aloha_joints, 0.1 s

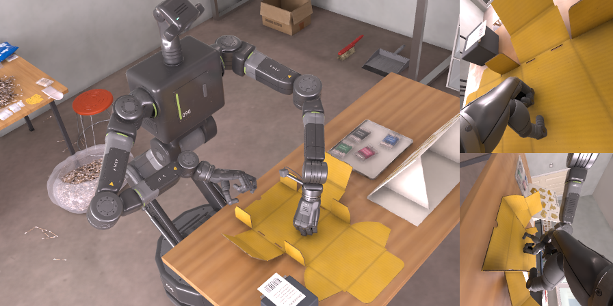R joints 62 53 -95 142 -10 -60 33, 382 -84 100, 70 -7 -71, 35 90 26, 27, tips 16 18 106, 16 76 108, 6 43 74, -10 40 66, -21 39 60. L joints 82 13 -101 61 97 -53 -29, 545 15 -8, -6 26 -96, -27 93 26, 11, tips 16 -16 107, 21 -42 63, 6 -43 74, -10 -40 66, -21 -39 60. Torso joints 266. Base. Camera 1311 -856 1381, -59 46 -66, 69 71 -11
[1.431, 0.218, -1.756, 1.063, 1.684, -0.933, -0.504, 0.12, 0.016, -0.016, 0.107, 0.021, -0.042, 0.063, 0.006, -0.043, 0.074, -0.010, -0.040, 0.066, -0.021, -0.039, 0.060, 1.079, 0.923, -1.663, 2.473, -0.169, -1.046, 0.582, 0.28, 0.016, 0.018, 0.106, 0.016, 0.076, 0.108, 0.006, 0.043, 0.074, -0.010, 0.040, 0.066, -0.021, 0.039, 0.060, 0.266, 0.000, 0.000, 0.000]

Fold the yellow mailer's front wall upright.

[1.399, 0.217, -1.757, 1.043, 1.690, -0.914, -0.533, 0.11, 0.016, -0.017, 0.107, 0.021, -0.041, 0.064, 0.006, -0.043, 0.075, -0.011, -0.040, 0.066, -0.021, -0.039, 0.059, 1.178, 0.992, -1.708, 2.478, -0.050, -0.909, 0.433, 0.28, 0.016, 0.018, 0.106, 0.016, 0.076, 0.108, 0.006, 0.043, 0.074, -0.010, 0.040, 0.067, -0.021, 0.039, 0.059, 0.265, 0.000, 0.000, 0.000]
